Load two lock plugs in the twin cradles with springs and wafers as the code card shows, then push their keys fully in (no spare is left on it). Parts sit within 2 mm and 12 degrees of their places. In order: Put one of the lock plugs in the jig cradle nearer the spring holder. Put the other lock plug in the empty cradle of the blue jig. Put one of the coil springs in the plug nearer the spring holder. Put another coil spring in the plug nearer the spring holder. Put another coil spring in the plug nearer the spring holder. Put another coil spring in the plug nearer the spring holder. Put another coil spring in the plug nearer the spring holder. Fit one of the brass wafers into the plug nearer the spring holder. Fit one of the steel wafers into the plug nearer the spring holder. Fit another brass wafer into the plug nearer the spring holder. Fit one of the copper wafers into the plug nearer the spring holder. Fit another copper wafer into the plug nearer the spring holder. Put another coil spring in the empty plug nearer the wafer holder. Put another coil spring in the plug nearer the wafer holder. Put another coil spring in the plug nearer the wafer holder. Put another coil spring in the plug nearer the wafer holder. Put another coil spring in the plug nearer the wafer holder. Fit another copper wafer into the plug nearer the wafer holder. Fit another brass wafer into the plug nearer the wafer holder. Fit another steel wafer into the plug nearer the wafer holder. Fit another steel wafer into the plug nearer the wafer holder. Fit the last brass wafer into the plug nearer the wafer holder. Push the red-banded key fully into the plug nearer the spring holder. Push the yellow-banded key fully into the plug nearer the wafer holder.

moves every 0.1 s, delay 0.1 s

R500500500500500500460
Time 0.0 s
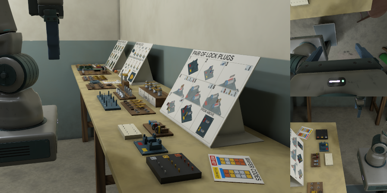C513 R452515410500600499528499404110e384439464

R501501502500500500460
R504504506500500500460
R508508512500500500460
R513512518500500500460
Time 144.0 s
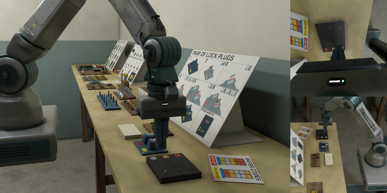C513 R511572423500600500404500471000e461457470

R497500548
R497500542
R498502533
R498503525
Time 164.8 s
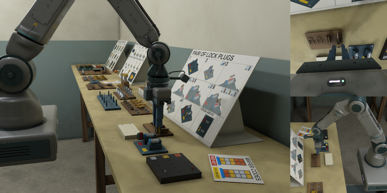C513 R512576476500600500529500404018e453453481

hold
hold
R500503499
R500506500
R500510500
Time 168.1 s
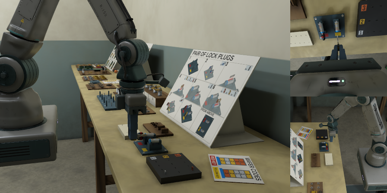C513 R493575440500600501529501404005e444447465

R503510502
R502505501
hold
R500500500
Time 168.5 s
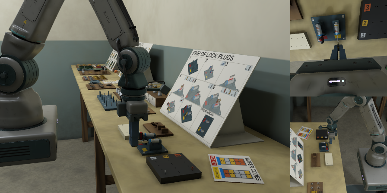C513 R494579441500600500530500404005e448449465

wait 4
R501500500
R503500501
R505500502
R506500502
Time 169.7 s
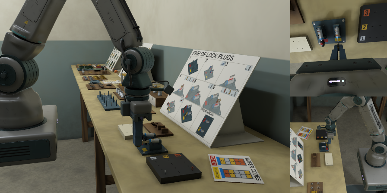C513 R497579441500600500529501404005e450450465

R506500502503500501500
R505500502505500501500
R505500501506500501500
R506500502506500501500
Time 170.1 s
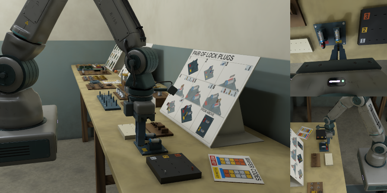C513 R498579442498600506529506405005e451451463

R506499502503500500500
R507500502499500499500
R507500501495500497500
R507500501494500497500
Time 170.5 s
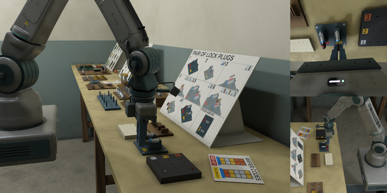C513 R499579442497600507529508405005e452451463

R507500502
R507500502501500499500
R508500502505500499500
R508500502506500500500
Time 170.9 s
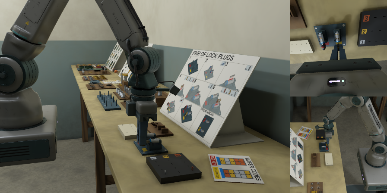C513 R500579442497600505529506405005e452452463

R508500502
R508500502499500498500
R508500502495500497500
R508500502494500496500
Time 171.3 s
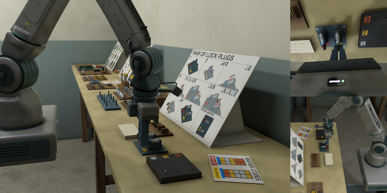C513 R500579443496600508529509405005e453452462

hold
R507500502501499498500
R506499502505500500500
R506499502506500500500
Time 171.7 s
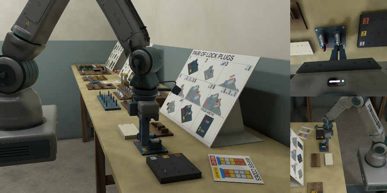C513 R501579443498600505530505405005e453452463

R504500501502500499500
R502500500495500497500
R501500500492500496500
hold
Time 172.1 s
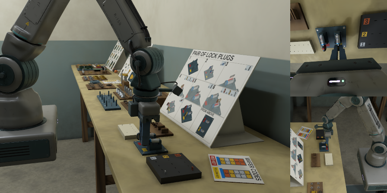C513 R501579443498600504529504404005e452451465

hold
hold
R501500501500500500513
hold
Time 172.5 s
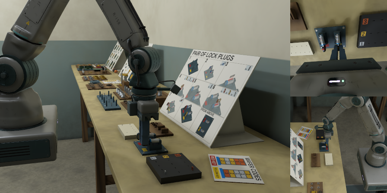C513 R501579443500600501530501405005e452451465

hold
R500500500
hold
hold
R500496500
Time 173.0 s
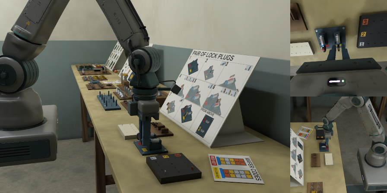C513 R501579443500600501530501404018e452451465

R500490500
R500481500
R499474500500500500540
R496465498500500500540
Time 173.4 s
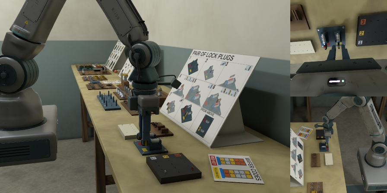C513 R501572443500600501530501404020e447448466

R492460497500500500540
R490462497500500500540
R491469497500500500540
R493479498
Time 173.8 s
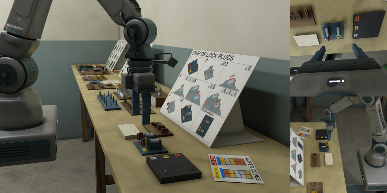C513 R498559442500600501529501404100e437444467

R495487498
R498494499
hold
hold
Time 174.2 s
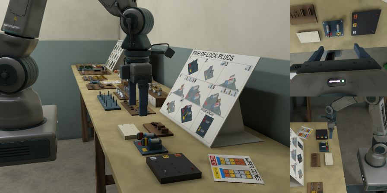C513 R497554441500600501530501404100e432442467

hold
hold
hold
hold
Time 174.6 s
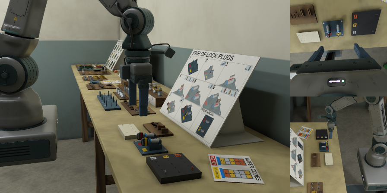C513 R497554441500600501530501404100e432442467

hold
hold
hold
hold
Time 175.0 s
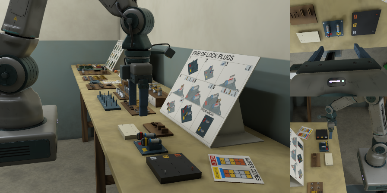C513 R497554441500600501530501404100e432442467

done
